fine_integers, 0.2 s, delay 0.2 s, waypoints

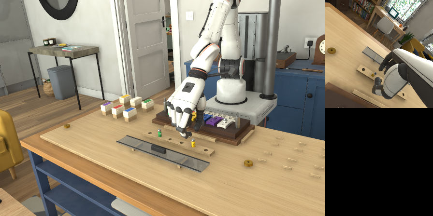R 646 135 903, -2 -1 -100, 100 0 -2, 14, tips 24 42 154, 25 92 156, 9 61 105, -14 57 94, -30 55 85. Base. Camera 1372 619 1358, -71 -60 -37, -62 78 -7
64606,13497,90337,-22158,-22162,253,1355,2408,4182,15434,2480,9210,15614,873,6125,10498,-1399,5703,9383,-2999,5540,8467,0,0,0

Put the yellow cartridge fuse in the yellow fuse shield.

65442,13735,89732,-22338,-22146,95,1355,2415,4186,15434,2479,9186,15604,870,6138,10524,-1409,5727,9317,-3044,5523,8502,-36,8,4
